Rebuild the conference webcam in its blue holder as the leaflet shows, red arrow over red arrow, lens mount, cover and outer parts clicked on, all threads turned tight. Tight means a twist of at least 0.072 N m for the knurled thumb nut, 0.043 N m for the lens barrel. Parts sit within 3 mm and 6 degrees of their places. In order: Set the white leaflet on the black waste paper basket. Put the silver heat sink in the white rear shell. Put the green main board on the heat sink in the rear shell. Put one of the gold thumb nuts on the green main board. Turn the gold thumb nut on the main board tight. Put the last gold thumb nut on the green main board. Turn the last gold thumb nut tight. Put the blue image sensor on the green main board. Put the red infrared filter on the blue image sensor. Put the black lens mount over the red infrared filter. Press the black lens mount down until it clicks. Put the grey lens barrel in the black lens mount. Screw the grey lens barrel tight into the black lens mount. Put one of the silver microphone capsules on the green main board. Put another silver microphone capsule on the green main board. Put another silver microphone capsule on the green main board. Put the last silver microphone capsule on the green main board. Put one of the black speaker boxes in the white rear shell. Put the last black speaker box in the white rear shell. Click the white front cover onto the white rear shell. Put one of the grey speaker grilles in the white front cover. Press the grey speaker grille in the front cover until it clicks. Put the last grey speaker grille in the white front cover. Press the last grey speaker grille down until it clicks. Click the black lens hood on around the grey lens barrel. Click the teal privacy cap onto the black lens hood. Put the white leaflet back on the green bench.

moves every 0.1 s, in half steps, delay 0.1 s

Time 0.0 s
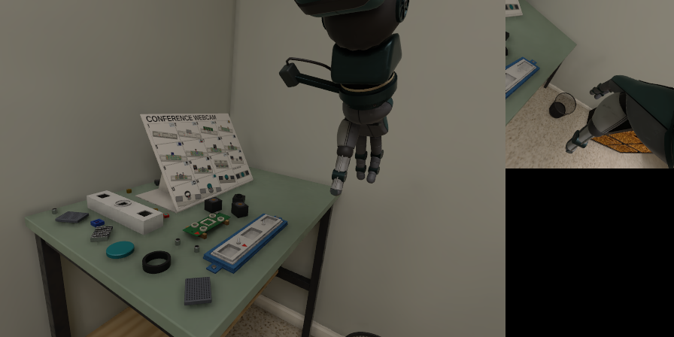C515 R541527344499600500567500574096t515488623i521606624m504606625e466465254

hold
R500498500
R500490500e500490500
R500478500e500478500
R500468500e500466500
R500462500e500460500
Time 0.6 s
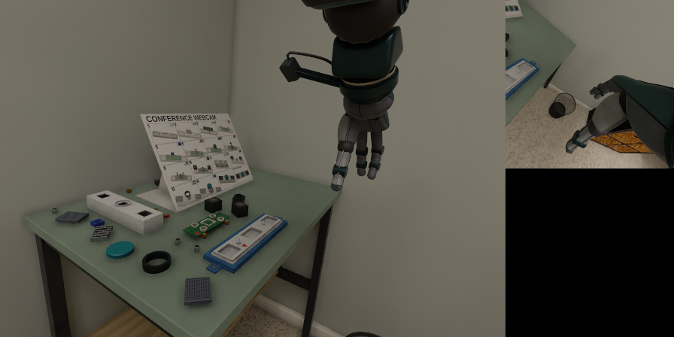C515 R541524344499600500567500574096t515488623i521606624m504606625e466463254

R500452500e500458500
R500446500e500458500
R500452500e500458500
R500458500e500458500
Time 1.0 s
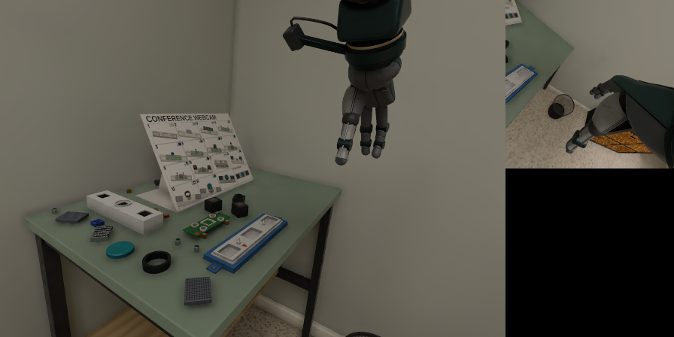C515 R540514344499600500567500574096t515488623i521606624m504606625e466454254

R500460500e500458500
R500458500e500458500
R500456500e500458500
R500460500e500458500
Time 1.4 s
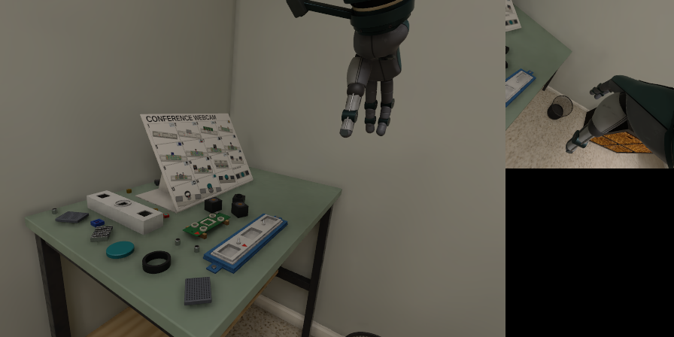C515 R540505344499600500567500574096t515488623i521606624m504606625e466445254

R500460500e500458500
R500458500e500458500
R500458500e500458500
R500458500e500458500
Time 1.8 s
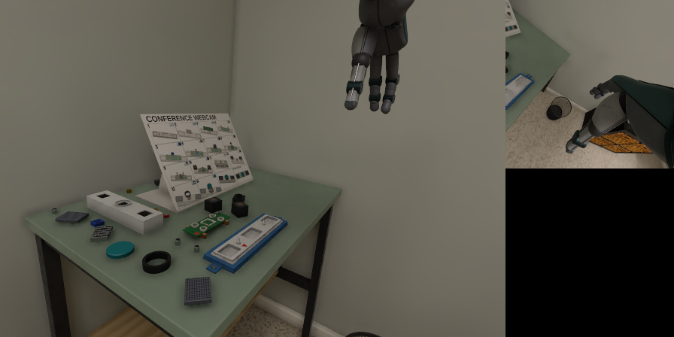C515 R540496344499600500567500574096t515488623i521606624m504606625e466436254

R500460500e500458500
R500456500e500458500
R500458500e500458500
R500460500e500458500
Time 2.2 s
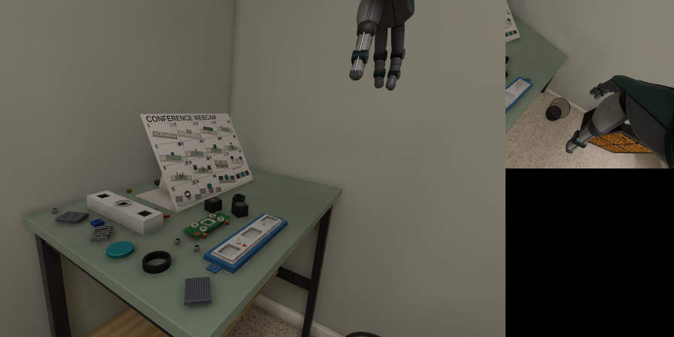C515 R540487344499600500567500574096t515488623i521606624m504606625e466427254

R500460500e500458500
R500458500e500458500
R500460500e500458500
R500466500e500458500
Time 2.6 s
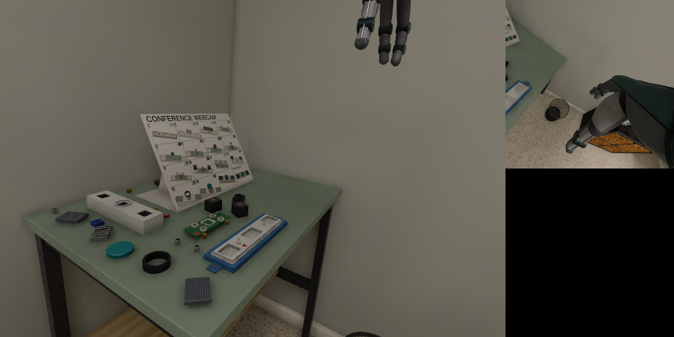C515 R540476344499600500567500574096t515488623i521606624m504606625e466415254

R500476500e500464500
R500486500e500480500
hold
hold
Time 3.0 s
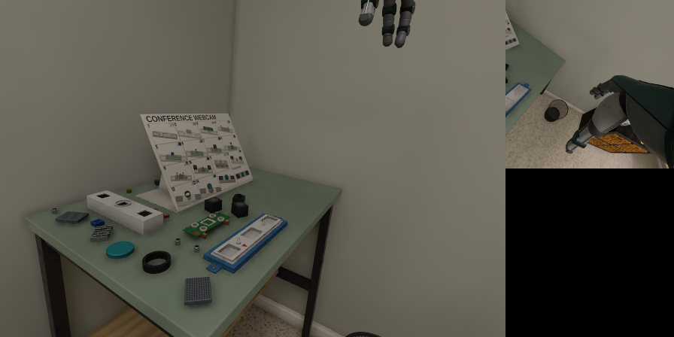C515 R541472344499600500567500574096t515488623i521606624m504606625e466410254

hold
hold
hold
R479508494496496501500
R452516485493492504500
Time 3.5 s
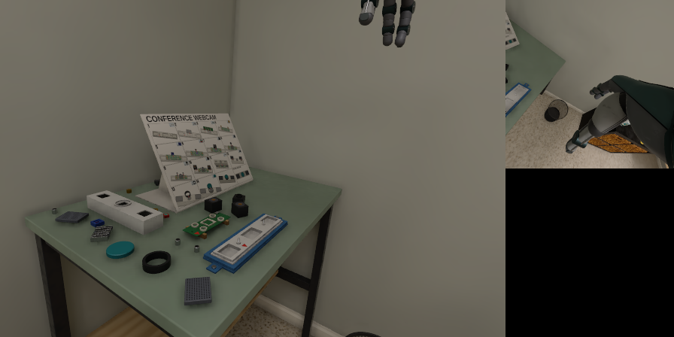C515 R540472344499600500567500574096t515488623i521606624m504606625e466411254

R427524479488486505500
R409530476486482507500t500505501i500495501m500494500
R403534476484480506500t500512501i500488501m500488500
R399534475484480506500i500486501m500488500
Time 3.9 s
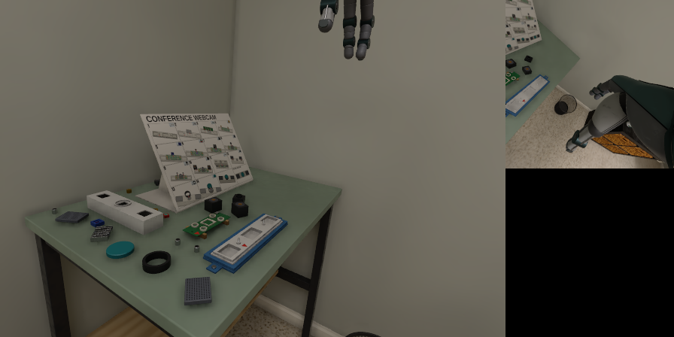C515 R524478339496600491558510581096t515491624i521602625m504603625e460408250

R400536471483480508500t500513500i500489500m500488500
R399536467481478507500t500512500i500489500m500488500
R403536462481478507500t500513500i500489500m500488500
R406538456481478507500t500513500i500489500m500488500
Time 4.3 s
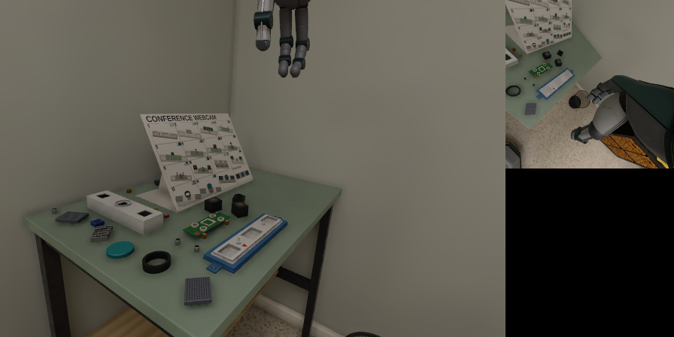C515 R503486332494597478544522587065t515507624i521586626m504587625e452405245

R407538453482478506500t500511500i500489500m500488500
R411536454484478506500t500503500i500498500m500499500
R420532458484480506500t501515497i500489498m500495498
R431528463486482505500t500502500i500497500m500497500
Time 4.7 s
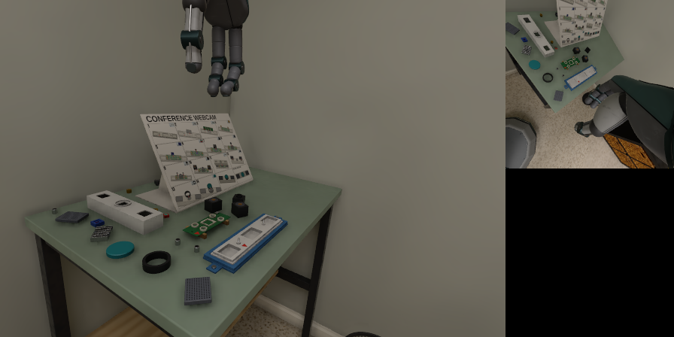C515 R482495320495593464526536590042t515519624i521575625m504577625e446402237

R451520475489486503500i500498500m500499500
R467512485493492502500t501512498i500491499m500495500
R483506493t500499500i500499500m500500501
Ri500502500m500498500
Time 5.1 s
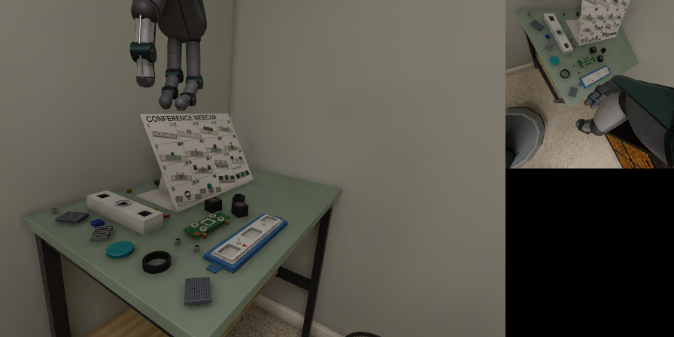C515 R475498315496591459519541589028t516527623i521567625m504573625e444402236

R498500501
hold
hold
hold
B500500498
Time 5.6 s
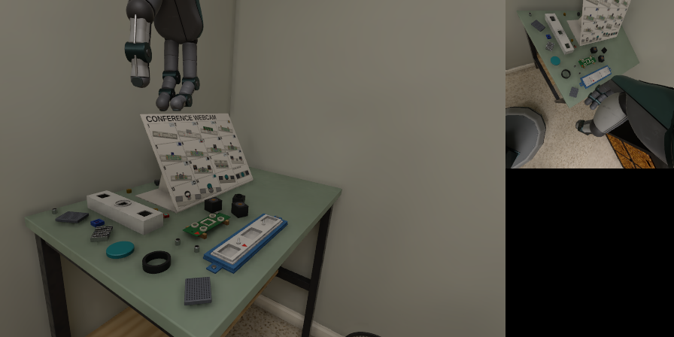C515 R474498315496591459519541589036t515521624i521572625m504572625e444402235

B501500494
B502500487
B503500479
R502500501 B504500472
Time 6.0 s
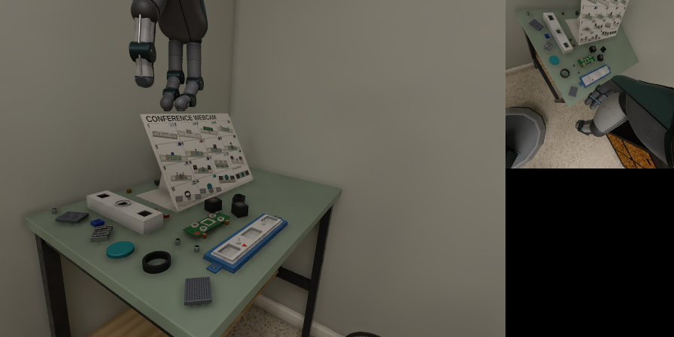C515 R477498315495591459522541589036t515521624i521572625m504572625e445402236

B505500465
B506500459
B507500453
B508500447
